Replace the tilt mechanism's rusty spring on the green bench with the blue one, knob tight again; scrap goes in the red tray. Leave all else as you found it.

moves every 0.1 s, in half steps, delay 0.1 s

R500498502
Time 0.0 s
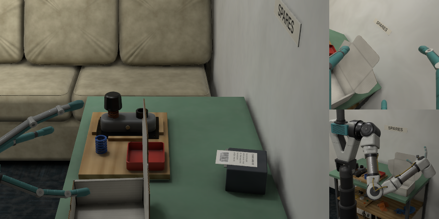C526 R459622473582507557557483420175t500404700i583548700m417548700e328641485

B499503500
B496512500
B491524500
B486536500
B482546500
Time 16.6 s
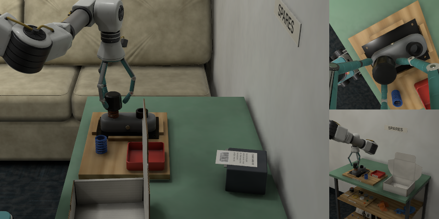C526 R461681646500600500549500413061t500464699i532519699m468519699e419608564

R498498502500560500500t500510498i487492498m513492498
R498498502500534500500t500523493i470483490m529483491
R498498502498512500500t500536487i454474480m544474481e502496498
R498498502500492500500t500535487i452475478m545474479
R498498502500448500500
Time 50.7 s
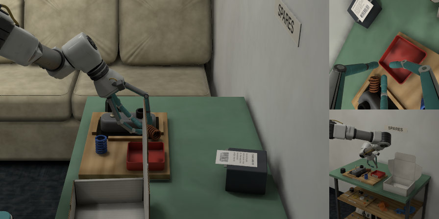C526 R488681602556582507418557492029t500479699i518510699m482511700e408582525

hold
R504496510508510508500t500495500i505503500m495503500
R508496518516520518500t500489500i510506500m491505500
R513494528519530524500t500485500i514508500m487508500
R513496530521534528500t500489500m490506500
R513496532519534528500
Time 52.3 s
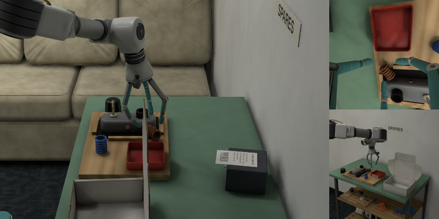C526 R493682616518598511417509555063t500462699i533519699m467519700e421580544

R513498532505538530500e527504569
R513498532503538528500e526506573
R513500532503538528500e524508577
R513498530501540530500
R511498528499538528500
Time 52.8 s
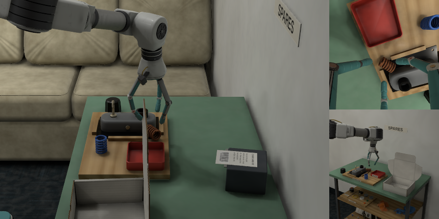C526 R495682622500599513435491575063t500462699i533519699m467519700e427580558

R506498522500526520500
hold
R498498504500504504500
hold
hold
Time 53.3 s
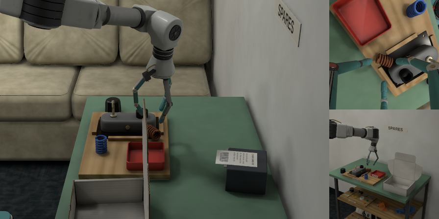C526 R496682626489598514451483585063t500462699i533519699m467519700e429582568

R498496502
R496510504
R494532504
R494556506
R492564508
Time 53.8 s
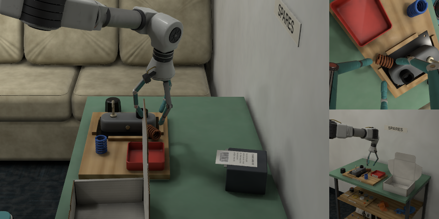C526 R496685626489598514451482585063t500462699i533519699m467519700e429583569

R492562508
R492552508
R494544506
R494534504e498518522
R494524506
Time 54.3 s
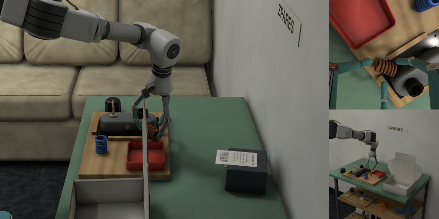C526 R495697627489598514451482585063t500462699i533519699m467519700e428591574

hold
hold
hold
Rt500505500i496497500m505497500
Rt500511500i491495500m510495500
Rt500511500i490494500m511494500
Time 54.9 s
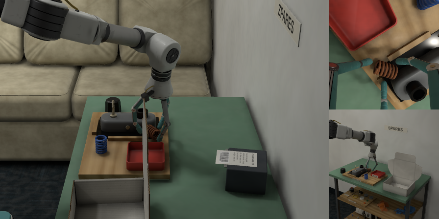C526 R495700628489598514451482585061t500463699i532518699m468518700e428592576

Rt500511500i490494500m511494500
Rt500501500i499500500m501499500
Rt500503499i495497498m505497498
Rt500505498i489495497m511494496
Rt500507498i488494497m512494496
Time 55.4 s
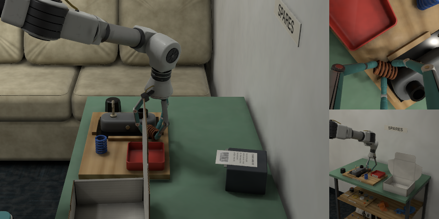C526 R495700628489598514451482585038t500475699i523513699m478512700e428592576

Rt500505499
hold
hold
Rt500501500i489497497m512498497
Ri488497497
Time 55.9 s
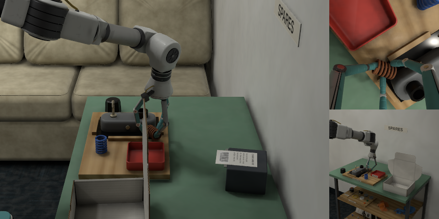C526 R495700628489598514451482585031t500481697i522510699m479509698e428592576

hold
hold
R496470502m512499497
R496440502
R498406500
R498388500e509440462
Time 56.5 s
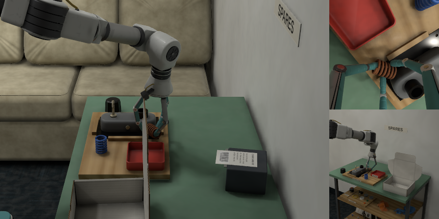C526 R494697628489598514451482585031t500481698i522510699m479509698e428590574

R498372500e509432462
R498362502i488498497e509426468
R496356502e505426468
R496358498e503430472
R493378476m512499497
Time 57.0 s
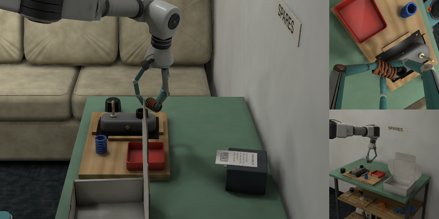C526 R495672628489598514451483585031t500481698i522510699m479509698e430576565

R491404448i487498497m513500497
R488442418
R486470398
R484488388e470490421
R484498386
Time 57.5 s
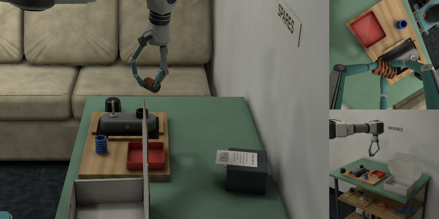C526 R493655617489598514451483585031t500481698i522511699m479510698e427567553

R486510392
R486526404
R489556432
R493584462
R496604486498500500500e504548514
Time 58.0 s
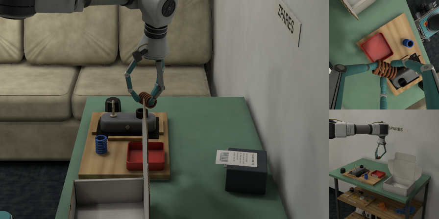C526 R491658596489598514451482585031t500481698i522511699m479510698e420568540

R498612498i486498496e507552524
R498610502e505552526
R496608502e503556528
R496600502i487499497e501554528
R496592502e503550530
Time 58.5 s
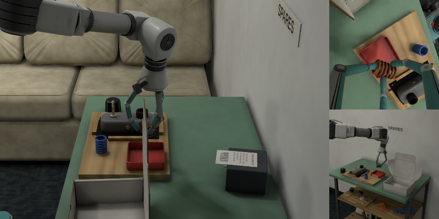C526 R491680594489598514451483585031t500481698i522511699m479510698e421578543

R496578502
R498564502t500501499i489495497m510496497
R498546502
R498534502i492497498m508497498
R498518502t500500501i497500499m503500499
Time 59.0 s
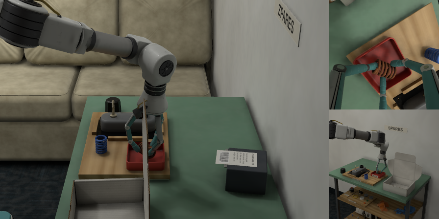C526 R491697594489598513451483585031t500482697i522510699m479508698e422587549

Rt500499501i500502500m500502500
Rt500498500i501502500m499502500
Rt500498500i501502500m499502500
Rt500497500i502502500m498502500
Rt500493500i505503500m496504500
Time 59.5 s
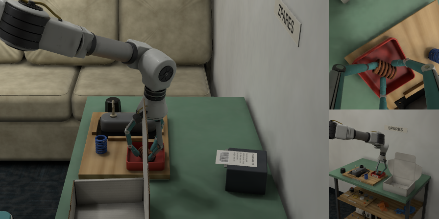C526 R491700594489598513451483585035t500479698i524512699m477510699e422589550

Rt500488501i507505500m493506500
Rt500489502i505504501m494505501
hold
R496498502i500501500
Rt500499500m500501500
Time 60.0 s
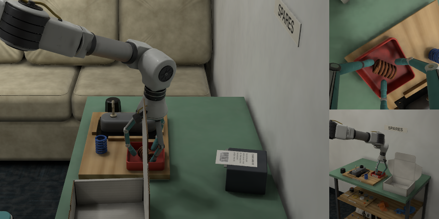C526 R491700594489598513451483585057t500465700i530518699m469517699e422589550

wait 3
R494464504494500494500
R490432508488498490500t500497500i503501500m498502500
R482406512486492484500t500496500i504502500m496502500e489438448
R470404513488484480500
R456426513497468474500m498501500
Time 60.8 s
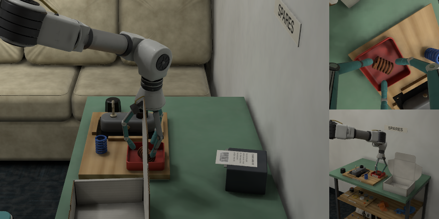C526 R490692594494599509449489585062t500462700i532519699m468519699e421584545

R444450513503450470500
R436474511507438468500
R434486513509432468500
R434494513507432468500
R436498513505432466500
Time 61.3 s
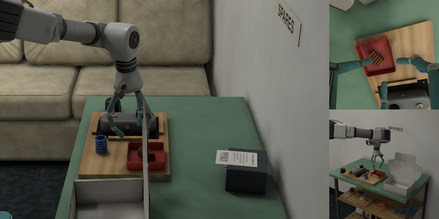C526 R481682596511599510424502565065t500461700i534519699m466519699e412577529

R436498513503432464500e437502435
R434500511501434462500
R436498513499434460500
R434500513497436460500
R434500513495436458500
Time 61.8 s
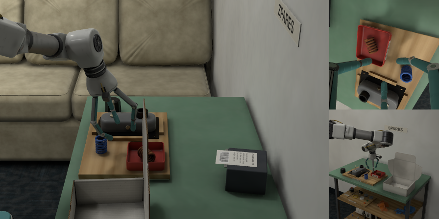C526 R470681599529594520406524523065t500461700i534519699m466519699e399578516

R436498513491438456500
R436500513489438454500
R436498513487440454500
R436500513485442452500
R438500511483446454500
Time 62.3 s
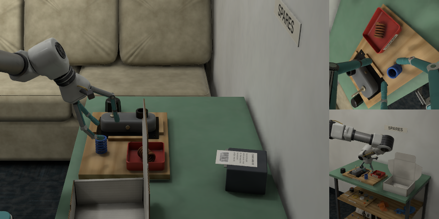C526 R458681602545584531417552480065t500461700i534519699m466519699e386582507

R454500511489462466500
R474498507494478480500
hold
hold
hold
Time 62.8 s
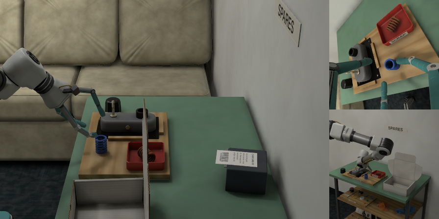C526 R451681604554576537437565457065t500461700i534519699m466520699e379585504

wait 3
R500498500
hold
R500498500
hold
hold
R504522506504502494500
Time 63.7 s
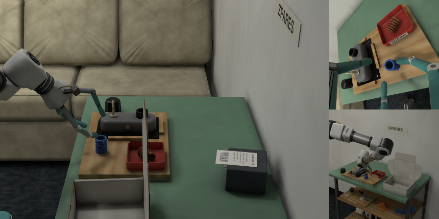C526 R451681603554576537437565458065t500461700i534519699m466520699e379585504

R510546510506504488500
R510560512508504486500
R510558512506502488500
R510550512
R510546512504500496500
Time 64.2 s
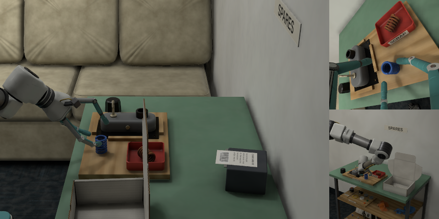C526 R454690605559570539441571461065t500461700i534519699m466519699e379592506

R512544510502500496500
R510542508
R506528506
R502514504
hold
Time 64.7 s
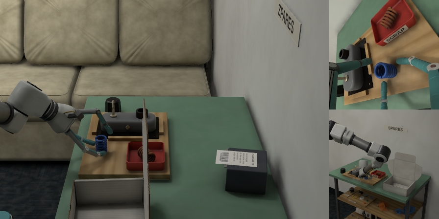C526 R456698607561569540443573462065t500461700i534519699m466520699e380599509

hold
hold
Rt500503500i498499500m502499500
Rt500509500i493496500m507496500
Rt500512500i490494500m510494500
Rt500512500i490494500m510494500
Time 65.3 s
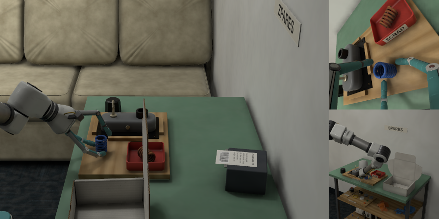C526 R456699607561569540443573462055t500467700i530517699m470517699e380600510

Rt500505500i491495500m509495500
Rt500502499i498499499m502499499
R498498502t500505498i495497498m506497498
Rt500509497i492496497m509495497
R498492504t500508498
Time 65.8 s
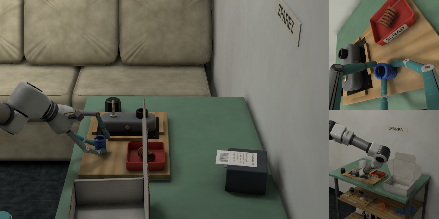C526 R456698607561569540443573462038t500475699i523513699m478512699e380600510

R500466508t500509498i488494497m510495497
R502436514t500507499m510495497
R502410518t500504499i489495497
R502400522m511496497e508448484
R501400528e514448488
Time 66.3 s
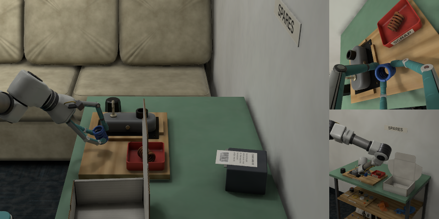C526 R457689608561569540443573462031t500482697i522511698m479510698e381596509

R503404538500500502500e522454496
R507412554496500506500e538466511
R510422570494500508500e555474527
R512440588492500512500i489496497
R514458600490500516500m511497497
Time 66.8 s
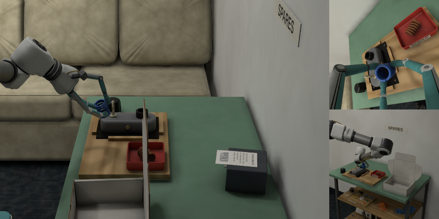C526 R458672618559571539440570461031t500482697i522511698m479510698e387588509

R514476608488500518500
R516490612486500518500
R516496612486500518500
R516498608488500518500
R510498578
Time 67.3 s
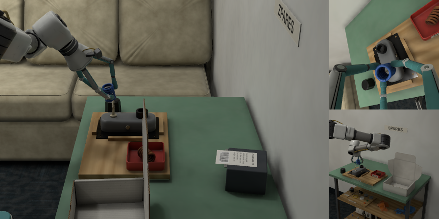C526 R461669639549581532433559456031t500482697i522511698m479510698e408587527

R503498544i488497497
R498498514498500502500
hold
Rt500502500
hold
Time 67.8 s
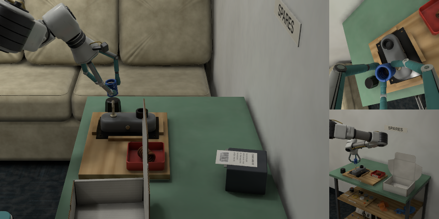C526 R462669646546584530430555454031t500482697i522512699m479510698e416586537

R500504502496500504500
R504516504490500512500
R506532504486500516500m512498497
R504550504
R500558504
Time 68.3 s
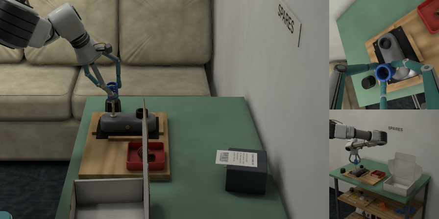C526 R463673646541588526427548451031t500482698i522512699m479511698e418584540

R496560500
R496554502
R498548502
R498540502
R498532502
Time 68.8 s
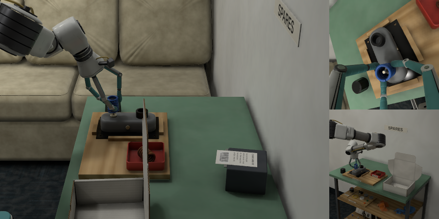C526 R463685646539589524426546451031t500482698i522512699m479511698e418590544

R496522502t500501500i494498499m506499499
Rt500501500i500500501m500500501
Rt500499500i501500500m499500500
Rt500498500i501501500m499501500
R498498500t500497500i501501499m498501499
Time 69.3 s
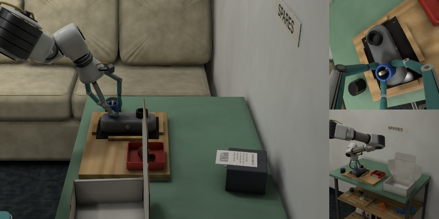C526 R463688646539589525426546451035t500481698i524512699m477511699e418592545

Rt500497500i502501500m498502500
Rt500488501i507504500m493505500
Rt500484501i510507500m490507500
Rt500487501i507505500m492505500
Rm496503501
Rt500498501
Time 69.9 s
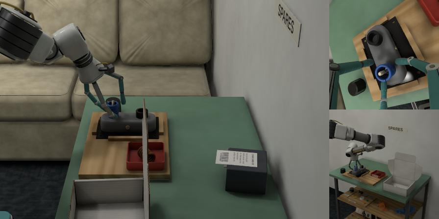C526 R463688646539589525426546451061t500464699i533519699m467518699e418592545

Rt500499500
Rt500499500
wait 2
R494470500
R488440496
R484412494e505446476
R482408498498500502500t500497500i503502501m498501500
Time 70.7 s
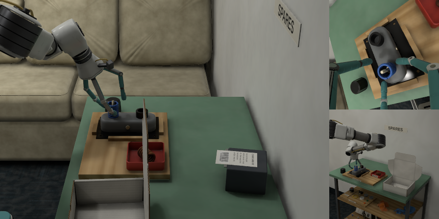C526 R462683645540588525427547451064t500462699i533519699m466519700e418591544

R485424526494502510500t500495500i505503501m496503500
R491448560490504518500
R496476598483504528500i502501500
R499498622479504532500m499500500
R499512636477502536500
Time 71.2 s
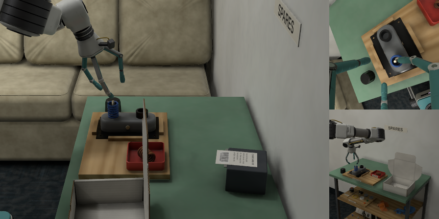C526 R460672654531593519422536450073t500457699i538522700m463522700e424580550

R497522638477500536500
R495536634479494534500
R493550624479486530500
R492564612483474524500
R492570594486468520500
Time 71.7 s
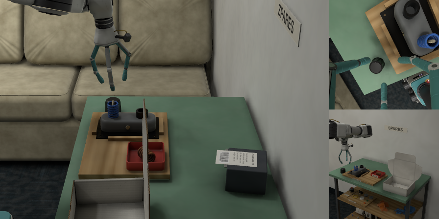C526 R459680679507600504418509443073t500457699i538521700m463521700e432580587

R493554562492474512500
hold
hold
hold
R498500500
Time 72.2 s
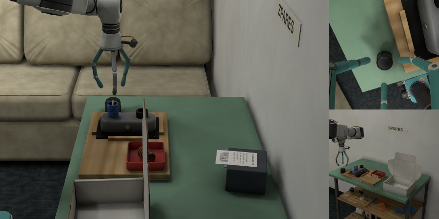C526 R457688689500600500426500432073t500457699i538521700m463521700e429586606

hold
hold
R498518502500486500500
R496538502500474500500
R496558500498464500500
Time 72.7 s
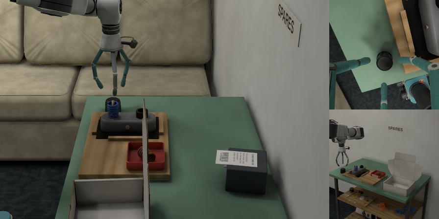C526 R457689689500600500428500430073t500457699i538521700m463521700e429586606

R498564502500462498500
R496562502500468498500
R498556502500474498500e486526518
R498548502
R498538502
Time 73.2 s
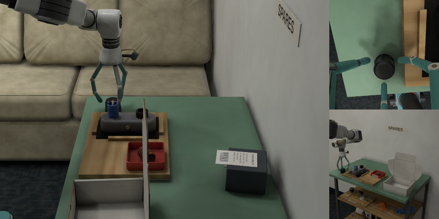C526 R457702689500600500446500416073t500457699i538521700m463521700e426593610

R498526502
R498512500
R498502500500500500500
hold
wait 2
Rt500505500i495497500m505497500
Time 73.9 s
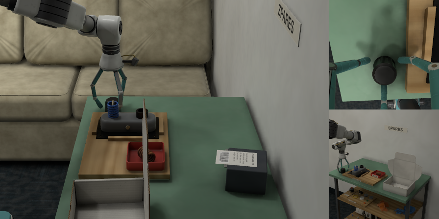C526 R457706689500600500448500415073t500457699i538521700m463521700e424595611

Rt500511500i490494500m510494500
Rt500512500i489494500m511494500
Rt500501500i498499499m502499499
Rt500507498i490495497m510495497
Rt500516496i479488494m521488494
Rt500526493i468482489m531482489
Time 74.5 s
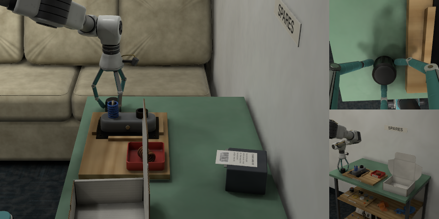C526 R457706689500600500448500415052t500467699i528516699m472516699e424595611

Rm531483489
R498478498
R498438494t500522494
R500400488m530482489
R500376484e531428453
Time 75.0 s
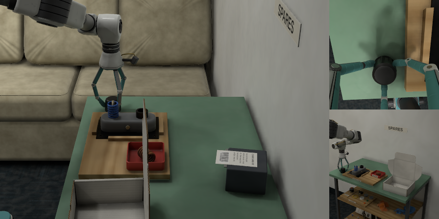C526 R457704689500600500448500415047t500470698i526515699m474515699e425594610

R501372476e529424449
R501374468e527422447
R503386450e523426436
R506404430
R508428412500502502500
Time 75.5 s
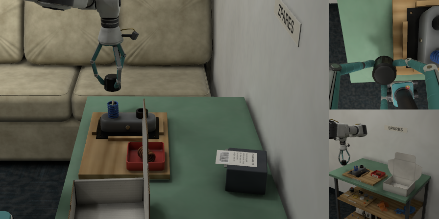C526 R458679683501600500448501415047t500470698i526515699m474515699e431579599

R510454398
R510476390
R510494388
R510502386498502500500e490488402
R510506386
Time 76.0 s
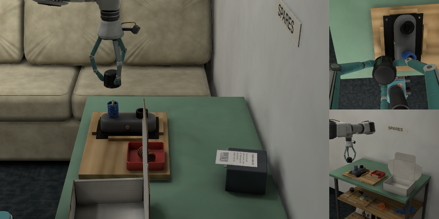C526 R460670663500600501447501415047t500470698i526515699m474515699e432572578

R510504406
R503504440
R501500476
hold
hold
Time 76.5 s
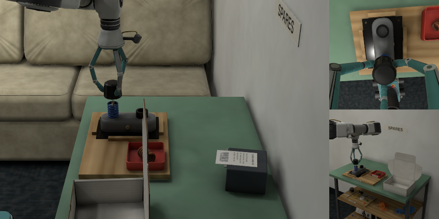C526 R462671646500600500446500416047t500470698i526515699m474515699e430571564

hold
hold
R498510500
R498524500
R496532500
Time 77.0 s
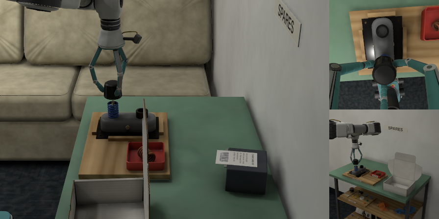C526 R462672646500600500446500416047t500470698i526515699m474515699e430571564

R498530500
R498524502
R498520502
R498516502
R498514502
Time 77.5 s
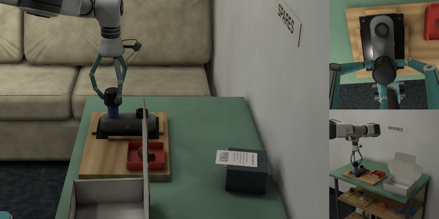C526 R462678646500600500446500416047t500470698i526515699m474515699e430574565

R498512504
R498510504
R498506502
hold
hold
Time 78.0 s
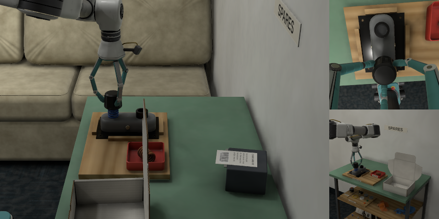C526 R462680646500600500446500416047t500470698i526516699m474515698e430576566

R498500502500504500500
R498500502500514500500
R498500502500550500500
R500500502500592500500e496510494
R500500500500624500500t500521495i469483489m530482489
R500500500500638498500
